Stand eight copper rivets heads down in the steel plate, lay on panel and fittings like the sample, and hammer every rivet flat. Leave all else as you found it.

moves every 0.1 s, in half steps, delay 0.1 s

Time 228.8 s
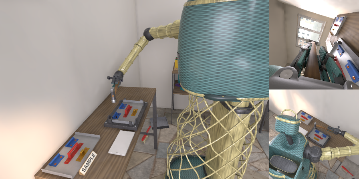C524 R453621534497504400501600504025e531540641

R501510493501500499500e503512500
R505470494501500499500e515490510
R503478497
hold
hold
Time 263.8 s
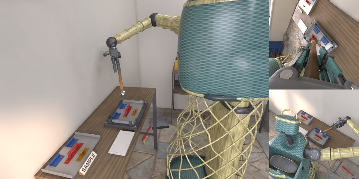C524 R458587547516580442482561578025e544509647

R468468482520470510500e429460456
R471470485522470511500e439460457
R471472485522468511500e442462457
R472476486521468513500e448462456
R475480489519468514500e457468462
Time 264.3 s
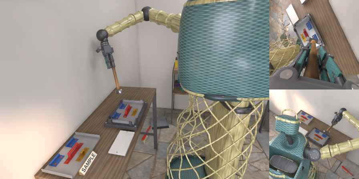C524 R448579544519594471454535582025e527496636

R478482491521470516500e464474465
R484486497521470516500e473474471
R487488502519468517500e481476476
R483494517512462513500e489494488
R475504531507458507500e493510496
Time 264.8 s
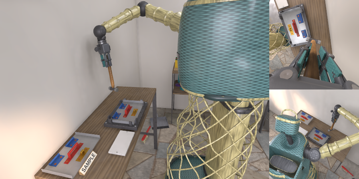C524 R442576543506600498429506570025e520486628

R472532534503458503500e490522499
R477564525500458503500e483530495
R485582514500462500500e475536492
R492584506500466497500e471542490
R497576500500476497500e471536488
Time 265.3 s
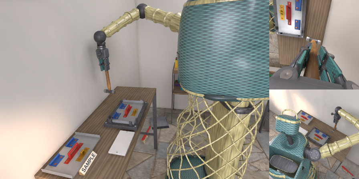C524 R436588551500600503408499539025e517492629

R501568499500488500500e475532489
R504554498e478522486
R504540498500498497500e481520488
R501526499e484514488
R500518497e487510491
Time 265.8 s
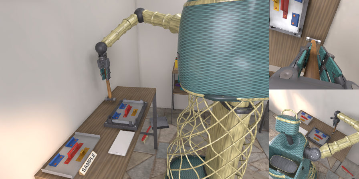C524 R435605551501600503404500527025e513499627

R503512497e491506492
R504506498e493504493
R503504500e494506495
Re493508496
Re491506495
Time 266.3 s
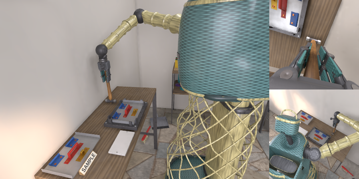C524 R435609551500600503404499527025e512500627

Re491506495
R503504500500500500500e493506493
Re491506495
R499496499493500499500
hold
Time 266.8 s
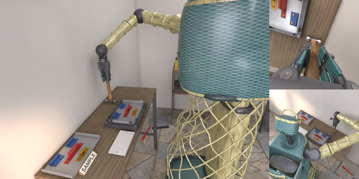C524 R436609551500600503404499527025e512500627

hold
hold
R500494497494500500500
hold
hold
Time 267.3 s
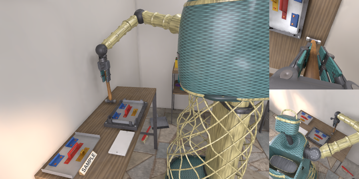C524 R435608551501600499404501527025e513501628

hold
hold
hold
R501502499508500499524
R503506500514500499500
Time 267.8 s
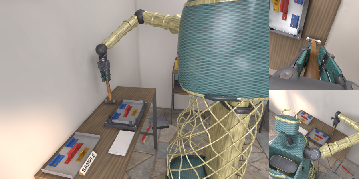C524 R435608551501600498404501527025e514501628

R503508500513500501500
R501504499507500501500
hold
R501500501
R502494504
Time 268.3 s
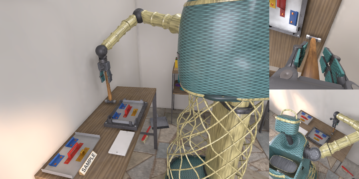C524 R435609551500600506404499527050e511499625

R502474513497500500500
R504454520494500500500e536494526
R507442522493500499500e540490527
R505444518e534488522
R501452508497500500500
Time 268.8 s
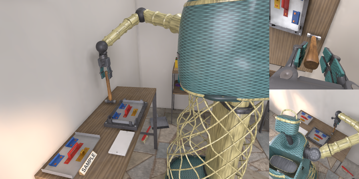C524 R436601555500600502404500527050e517498630

R499464501
R500480497
hold
hold
hold
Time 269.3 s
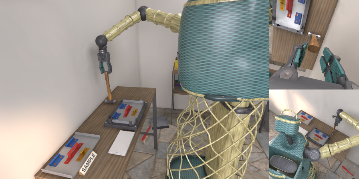C524 R436593556500600501404500527050e520495632

hold
hold
hold
hold
hold
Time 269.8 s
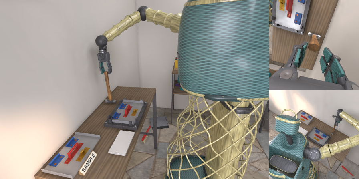C524 R436593556500600501404500527050e520495632

hold
hold
hold
hold
hold
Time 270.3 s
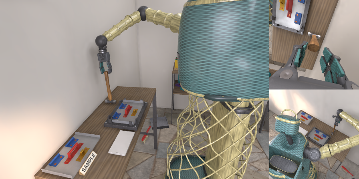C524 R436593556500600501404500527050e520495632

hold
hold
hold
hold
hold
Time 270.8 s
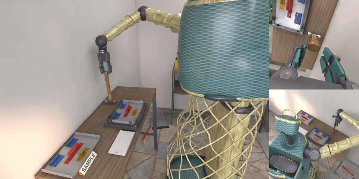C524 R436593556500600501404500527050e520495632

hold
R501500499
R505500497
R508500494
R507498493
hold
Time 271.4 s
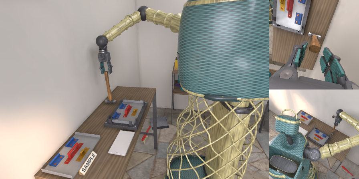C524 R437594555500600501404500527050e520495632

hold
R500500500
hold
R498500496
R498500490
hold
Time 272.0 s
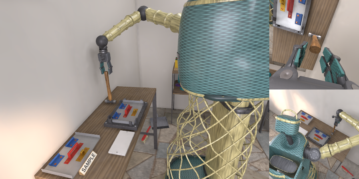C524 R437594555500600501404500527050e520495631

R498498496
hold
hold
R501500499499500499460
R501500499500500500460
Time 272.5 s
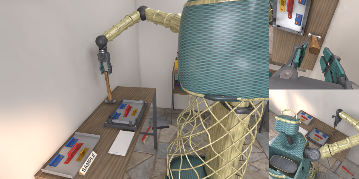C524 R437594554500600501404500527050e519495631

R500500500500500500460
R501498499500500500466
R500498494
R493500475
R486500450e463498473
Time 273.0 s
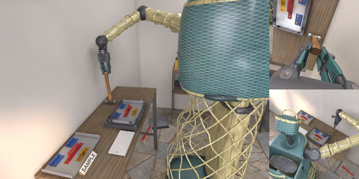C524 R437594554500600501404500528028e519495631

R478508422e443498455
R474516405e433498443
R472526398e427504435
R471536397e425512431
R471546400e425518425
